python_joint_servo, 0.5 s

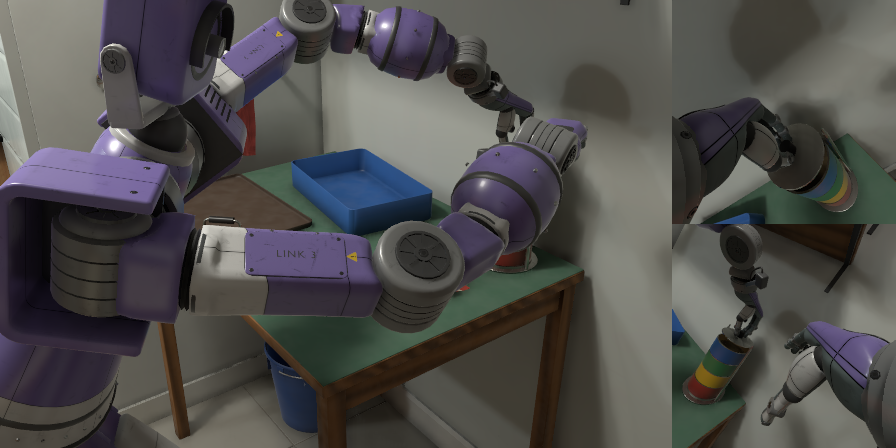R joints 107 1 -62 58 79 -35 -15, 673 198 1065, 30 49 -82, 43 70 57, 96, tips 15 -12 123, 21 106 124, 4 106 125, -13 107 122. L joints -25 138 31 67 94 -42 54, 680 433 1017, 7 4 -100, -87 -48 -9, 13, tips 14 -33 124, 23 -62 125, 5 -59 125, -11 -43 55. Torso joints 389. Base. Camera 275 -794 1461, 4 90 -43, 100 -6 -2
right.servo_j([1.875, 0.024, -1.079, 1.009, 1.373, -0.618, -0.258])
right.gripper.move(0.096)
right.move_thumb(0.015, -0.012, 0.123)
right.move_index(0.021, 0.106, 0.124)
right.move_middle(0.004, 0.106, 0.125)
right.move_ring(-0.013, 0.107, 0.122)
left.servo_j([-0.444, 2.409, 0.540, 1.163, 1.642, -0.727, 0.936])
left.gripper.move(0.013)
left.move_thumb(0.014, -0.033, 0.124)
left.move_index(0.023, -0.062, 0.125)
left.move_middle(0.005, -0.059, 0.125)
left.move_ring(-0.011, -0.043, 0.055)
torso.move(0.389)
base.move(0.000, 0.000, 0.000)

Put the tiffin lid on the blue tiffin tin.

left.servo_j([-0.500, 2.382, 0.588, 1.178, 1.556, -0.716, 0.990])
left.gripper.move(0.001)
left.move_thumb(0.016, -0.052, 0.118)
left.move_index(0.022, -0.052, 0.122)
left.move_middle(0.005, -0.051, 0.121)
